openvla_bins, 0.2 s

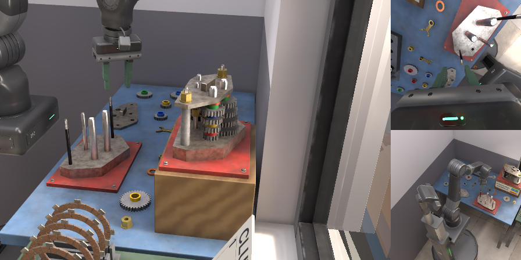R -199 -119 1097, -9 84 54, -91 15 -39, 42. Base. Camera 566, 3 -90 -44

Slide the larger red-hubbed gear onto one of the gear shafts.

157 130 163 141 139 140 98 128 128 128
